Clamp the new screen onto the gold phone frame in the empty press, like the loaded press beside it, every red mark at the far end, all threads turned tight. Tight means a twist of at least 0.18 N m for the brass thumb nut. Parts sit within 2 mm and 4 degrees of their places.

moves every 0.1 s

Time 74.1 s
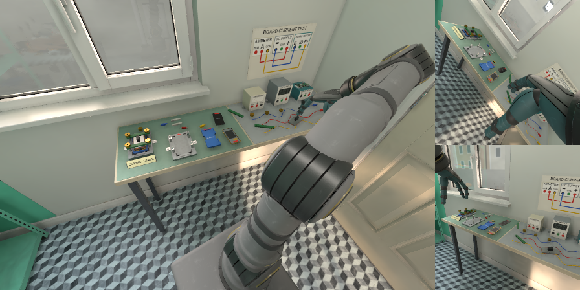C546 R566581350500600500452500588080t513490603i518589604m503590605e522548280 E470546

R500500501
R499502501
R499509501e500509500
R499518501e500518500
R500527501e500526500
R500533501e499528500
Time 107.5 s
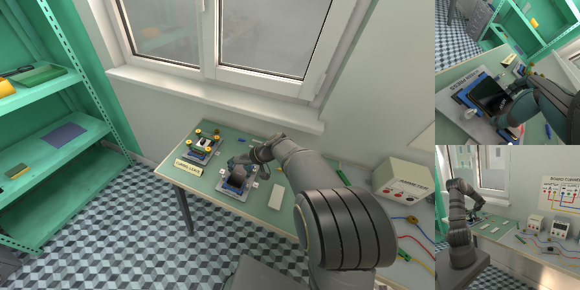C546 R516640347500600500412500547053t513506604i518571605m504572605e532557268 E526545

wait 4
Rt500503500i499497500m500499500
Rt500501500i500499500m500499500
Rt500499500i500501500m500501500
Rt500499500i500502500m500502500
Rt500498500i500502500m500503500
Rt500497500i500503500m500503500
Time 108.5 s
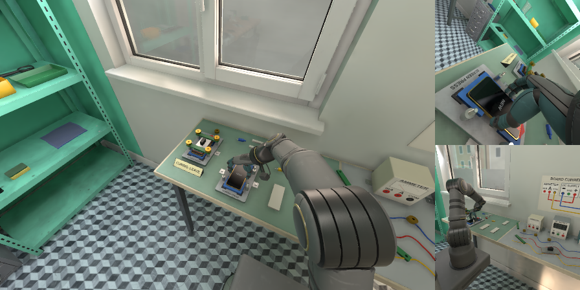C546 R516640347500600500412500547056t513504604i518573605m503573605e531557268 E526545

Rt500495500i500506500m500505500
hold
Rt500498500
hold
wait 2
R501484500
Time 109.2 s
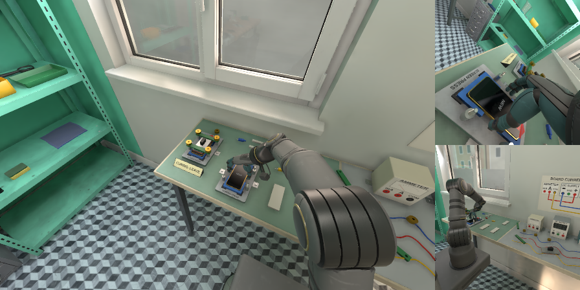C546 R516640347500600500412500547065t513500604i518578605m503578605e531557268 E526545

R503468499
R514456493
R529457484
R546469475500501500500
R558484469500502500500
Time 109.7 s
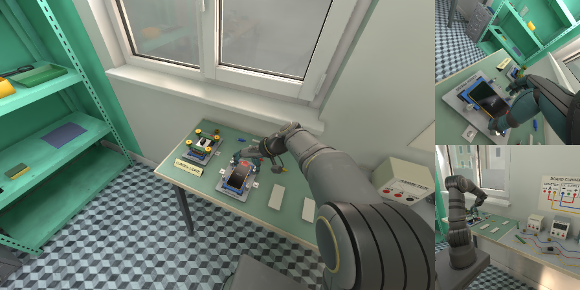C546 R523626343500600500412500548065t513500604i518578605m503578605e536552260 E526545

R565495465500503500500
R567500464499504501500
R567501464499504500500
R567502464499505500500
R567503463499506500500
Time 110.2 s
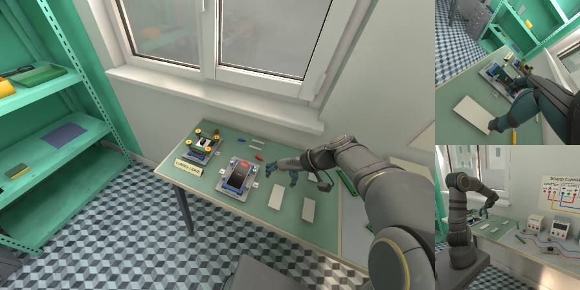C546 R550625328500600500415500552065t513500604i518578605m503578605e544549251 E526545

R567503463500508500500
R567503464500509500500
R567504464500510500500
R567504464499510499500e506502509
R567504464499511499500e506504516
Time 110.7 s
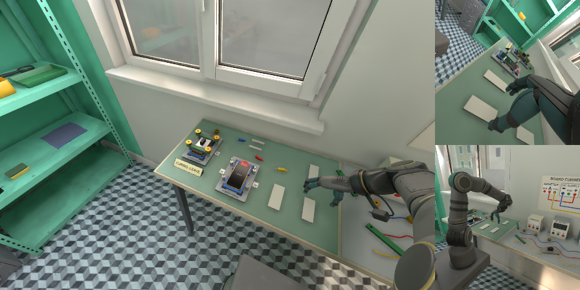C546 R577627313499600501422499563065t513500604i518578605m503578605e548549249 E526545

R567503464499512499500
R567503464499514500500
R567504464500515500500
R567504464500516500500
R567504464500516499500
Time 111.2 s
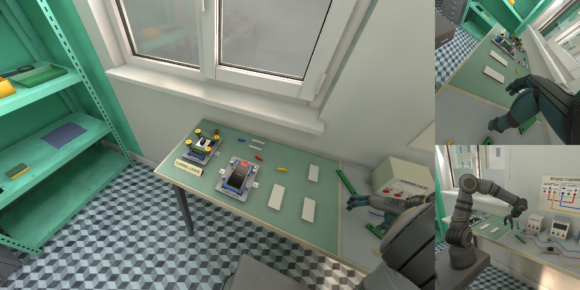C546 R604628297499600501436499577065t513500604i518578605m503578605e554553259 E526545

R567504464499517499500e535520524
R567504464500518499500e540523519
R567504464500520500500e543525513
R567504464500521500500e545526505
R566504463500522500500e546527498
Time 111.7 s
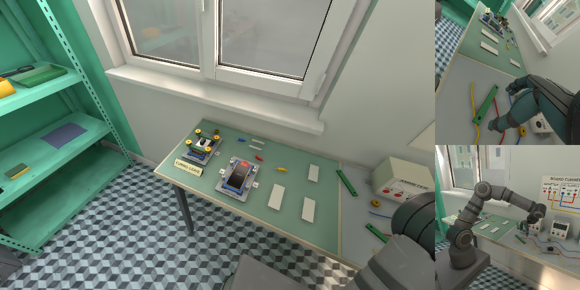C546 R632630282499600500458499591065t513500604i518578605m503578605e571562266 E526545

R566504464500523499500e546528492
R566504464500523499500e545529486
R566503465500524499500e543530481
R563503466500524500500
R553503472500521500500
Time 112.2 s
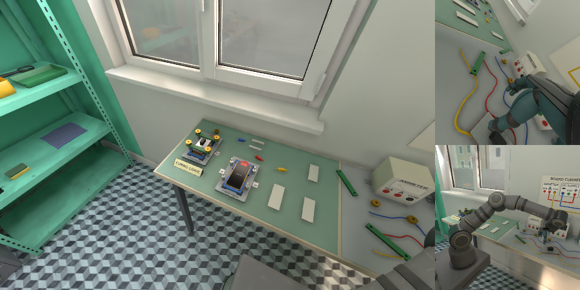C546 R658631266499600500490500599065t513500604i518578605m503578605e590574260 E526545

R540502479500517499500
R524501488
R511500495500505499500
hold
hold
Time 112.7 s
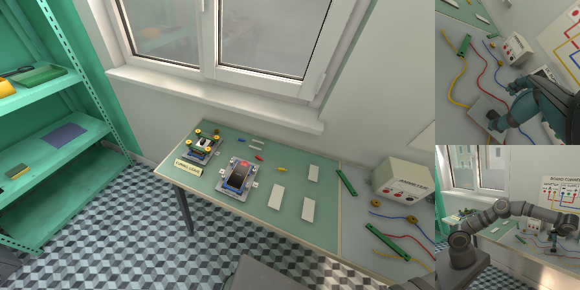C546 R669632260500600500505500600065t513500604i518578605m503578605e596580254 E526545

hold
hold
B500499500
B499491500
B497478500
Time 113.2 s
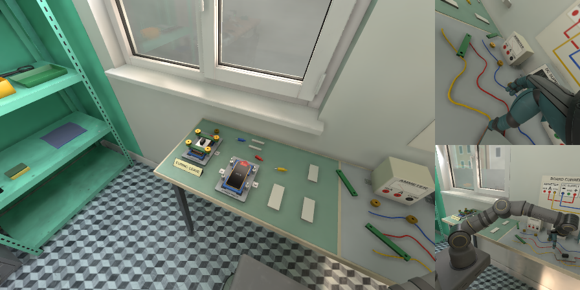C546 R669632260500600500505500600065t513500604i518578605m503578605e596580254 E526545

B495467500
B495468500
R501500500 B497480500
hold
hold
